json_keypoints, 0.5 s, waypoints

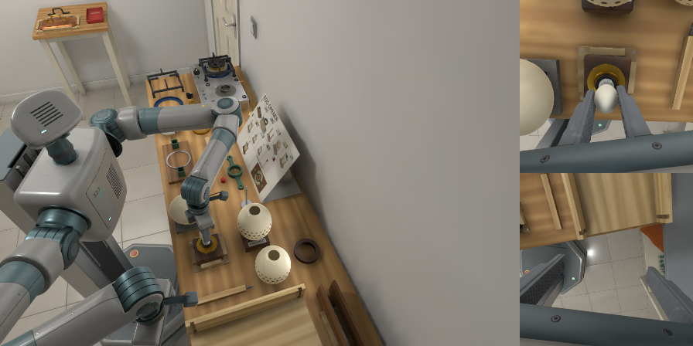R 409 -429 324, 0 0 -100, 0 -100 0, 128. L 431 -57 141, 0 0 -100, 49 -87 0, 34. Base. Camera 619 -640 1166, 0 65 -76, 100 2 2
{"right": {"points": [409.2, -429.1, 444.2, 408.9, -354.8, 324.4, 408.9, -502.8, 323.9]}, "left": {"points": [431.0, -57.5, 261.1, 443.8, -80.8, 141.0, 417.4, -34.1, 141.1]}, "base": [0.0, 0.0, 0.000]}

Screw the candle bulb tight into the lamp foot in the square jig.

{"right": {"points": [409.1, -428.8, 444.4, 409.0, -354.6, 324.5, 409.0, -502.6, 324.3]}, "left": {"points": [431.0, -57.1, 260.0, 414.3, -75.3, 140.0, 447.1, -38.0, 140.0]}, "base": [0.0, -0.1, 0.000]}
